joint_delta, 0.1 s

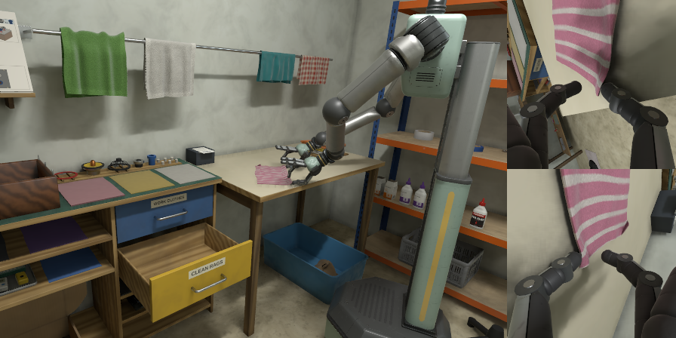R joints 19 33 -49 71 -8 -10 43, 638 -200 793, 71 34 -62, 57 25 78, 22, tips 0 -21 145, 23 103 129, 0 19 147, -23 101 131. L joints 46 10 -114 76 7 -82 124, 521 39 793, 74 27 -62, -56 -27 -78, 22, tips 0 20 145, 23 -102 129, 0 -19 147, -23 -102 129. Torso joints 885. Base. Camera 84 1497 1286, 39 -88 -29, -91 -42 6

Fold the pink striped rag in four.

R487513503521504496502502t500499500i500500500m500501500r500503497 L500498494511504487501503t500502500i500499500m500498500r500500500 B500500500
